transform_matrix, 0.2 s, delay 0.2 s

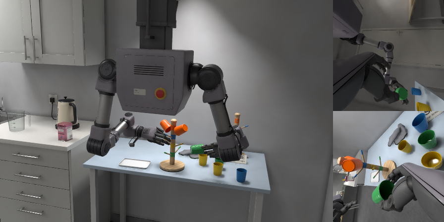R 419 -149 988, -41 91 -8, 75 28 -61, 51, tips 14 13 124, 23 79 125, 5 79 125, -12 42 56, -28 39 51. L 306 41 1035, 40 -79 -46, 66 60 -44, 70, tips 15 -5 125, 24 -89 126, 5 -89 125, -11 -40 66, -27 -38 60. Base. Camera -1187 -405 1568, 94 28 -22, 29 -96 3
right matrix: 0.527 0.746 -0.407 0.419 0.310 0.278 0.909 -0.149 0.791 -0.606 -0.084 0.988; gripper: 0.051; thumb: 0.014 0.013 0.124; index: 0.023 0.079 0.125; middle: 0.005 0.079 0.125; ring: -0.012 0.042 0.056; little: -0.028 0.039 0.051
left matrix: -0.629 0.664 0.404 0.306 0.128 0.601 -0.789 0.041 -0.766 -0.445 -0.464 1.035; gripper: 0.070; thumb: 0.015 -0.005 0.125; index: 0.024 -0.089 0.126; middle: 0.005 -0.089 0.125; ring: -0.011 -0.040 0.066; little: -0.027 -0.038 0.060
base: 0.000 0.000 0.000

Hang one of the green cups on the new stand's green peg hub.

right matrix: 0.713 0.563 -0.417 0.362 0.053 0.550 0.833 -0.061 0.699 -0.616 0.362 0.988; gripper: 0.036; thumb: 0.015 0.025 0.123; index: 0.023 0.073 0.125; middle: 0.005 0.073 0.124; ring: -0.012 0.042 0.057; little: -0.027 0.040 0.051
left matrix: -0.629 0.664 0.404 0.306 0.128 0.601 -0.789 0.041 -0.766 -0.445 -0.463 1.035; thumb: 0.015 -0.005 0.124; index: 0.024 -0.090 0.125; ring: -0.011 -0.040 0.067
